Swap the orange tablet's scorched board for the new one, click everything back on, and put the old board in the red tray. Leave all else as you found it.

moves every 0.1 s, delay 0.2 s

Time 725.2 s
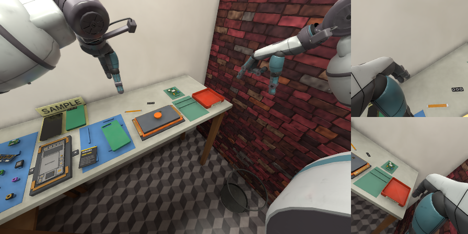C545 R583564362500600501448499585084t521487652i522627653m508554593e660586284 L444564362500600499552499415119t522513652i534372654m509370654e375537263

R479513516500502500500t500511500i500490500 L507504498t500489501i500510500m500511500
R472518520500503500500t500510500i500490499 L516509496t500489500i500510500m500511500
R466521523500503500500t500510500i500489493 L524514494t500490500i500510500m500511500
R463523526501503500500t500510500i501490488 L533519492t500489500i500510500m500511500
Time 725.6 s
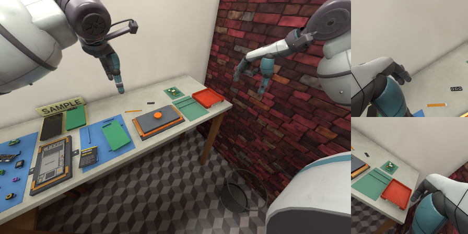C545 R575569367500600500449500586061t522500653i522609654m508554593e661581288 L446565362500600499552500415095t522501654i533387655m509383654e376538264

R463523526501503501500t500510497i502491484 L539522490t500489500i500510500m500511500e514509516
R464523526501503501500t501511491i503491488 L543523489t500490500i500504500m500505500e517509518
R464522525501503501500t502511483i502491493 L543523489t500498500i500503500m500505500e519510519
R468519523501503501500t502509483i502491498 L541524491t500498500m500504500e520509519
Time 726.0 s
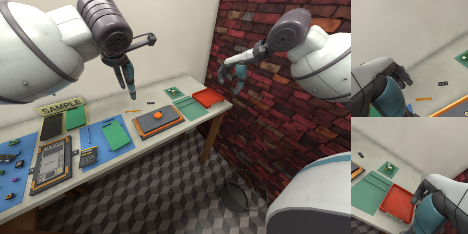C545 R560578378501600499453501588041t522513652i524594639m508554593e660566298 L461574358500600500552500415068t522487654i533400655m509397654e382542271

R473516519501502501500t501508489i501490500 L538524493m500501500e518495517
R481511514t500509496i501490500 L532520496t500489499i500506499m500504499e515490514
R488507508501501501500t500510499i500495500 L524515498t500499500i500501500m501501500e514498512
R494504503i500496500 L516512500t500497500i500502500m500503500e509505508
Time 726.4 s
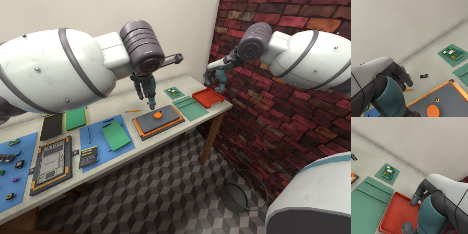C545 R547587387501600499456501590022t524525634i526582636m508554593e657548307 L478584354500600500552500415063t522484653i533401655m509400654e391541278

R498501501t500506500 L508507502t499503500i500497500m500499500
Rt500507500 L503503501
Rt500501499i501495498 L501501500m500499500
Rt500498500i500499500 Lt500501500
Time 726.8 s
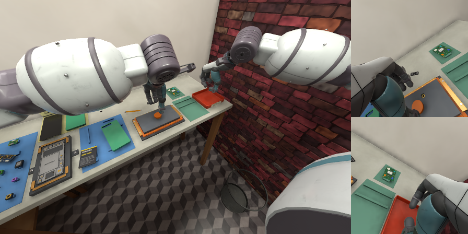C545 R545588389500600500457501590010t524535633i526577636m508554593e657546308 L484588354500600499552500415058t521481653i533403655m509402654e394542281

Rt499500500i500501500
Rt500504500
Rt500501499i500499499 L500502500
Rt501507497i501493497m500500497 L500505499
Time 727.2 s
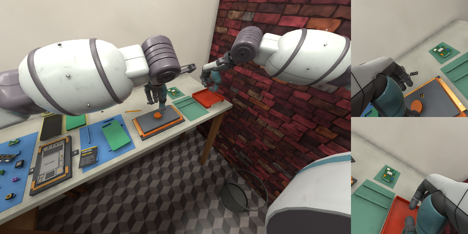C545 R545588389500600500457500590008t524536633i527576635m508554593e657546308 L484588354500600499552500415060t521482653i533402654m509402654e394543281

Rt501500500i500500501m500500501 L499511497
Rt500504499i500498499m500500499 L499516496
Rt499499502i499504502m500500502 L499518496501499500500
Rt500500501 L499517496
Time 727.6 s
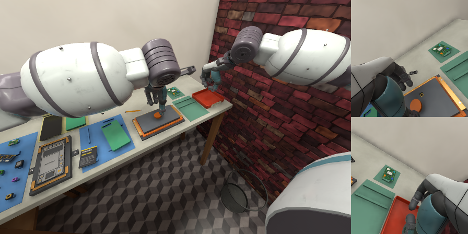C545 R545588389500600500457500590003t525541632i527573635m508554592e657546308 L483592353500600499552500415060t521482653i533402654m509402654e393546280

Rt500499501 L499515497
Ri500501500 L500512498e499504499
L500507500e499501499
L500504500e499502499
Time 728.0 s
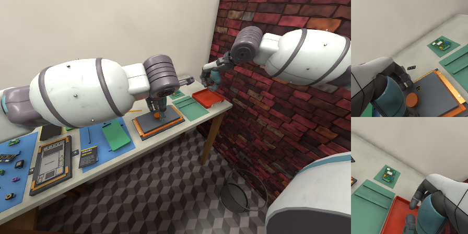C545 R545588389500600500457500590004t524541633i526576636m508554593e657546308 L483599352500600500553500415060t521482653i533402654m509402654e393549280

Le500501500
hold
hold
L500501500500500500500
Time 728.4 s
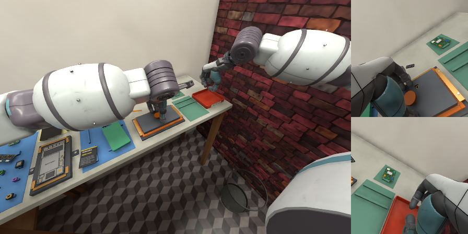C544 R545588389500600500457500590004t524540633i527576635m508554593e657546309 L483600352500600500553500415060t521482653i533402654m509402654e393549280

Lt500499500i500501500m500501500
Lt500495500i500505500m500504500
Lm500505500
Li500505500
Lt500496500i500505500m500504500
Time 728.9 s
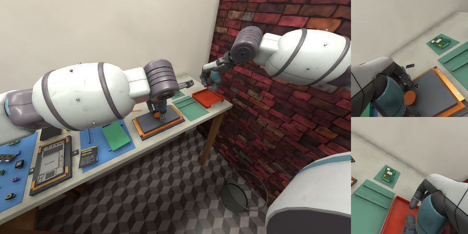C544 R545588389500600500457500590004t524540633i527576635m508554593e657546309 L483600352500600500553500415055t521480653i533405654m509405654e392550280

Lt500496500i500505500m500504500
Lt500495500i500505500m500504500
Lt500495500i500505500m500504500
Lt500494500i500505500m500504500
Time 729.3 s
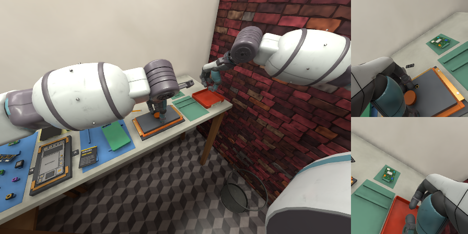C545 R545588389500600500457500590004t524540633i527576635m508554593e657546309 L483600352500600500553500415048t521479653i533411654m509410654e392550280

L499502501i500505500m500504500
Lt500493499i500505500m500504500
Li500501500m500504500
Lt500493500i500499500m500504501
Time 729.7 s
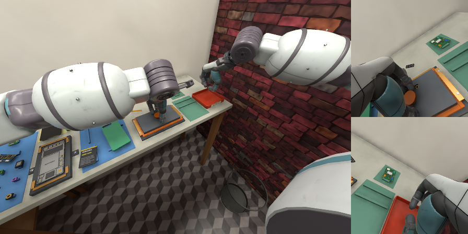C544 R545588389500600500457500590004t524540633i527576635m508554593e657546309 L483600352501600500553500415040t521476654i534417655m509415654e392550280

Lm500504500
Lt500494500m500499500
Lt500492500
hold
Lt500492499
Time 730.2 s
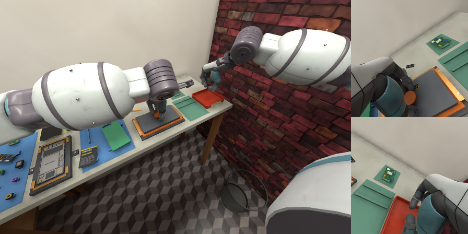C544 R545588389500600500457500590004t524540633i527576635m508554593e657546309 L483600352501600500553500415035t521471654i534416655m509416655e392550280

Lt500491499
Lt500491499
hold
Lt501493498i500503499m500503499
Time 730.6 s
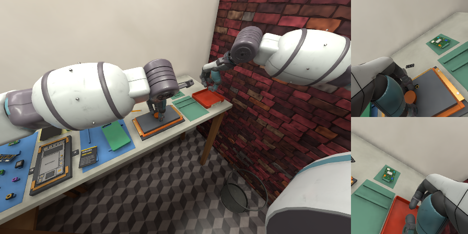C544 R545588389500600500457500590004t524540633i527576635m508554593e657546309 L483600352501600500553499415030t521466654i534415655m509415655e392550280

Lt502481495i499510498m500509497
Lt503469489i498515496m500515494
Lt504466487i498516495m499516494
L499501501t504465487i498516495
L499499501502500501500
L499496501502500502500
L500492500502500502500
L500489500502499501500
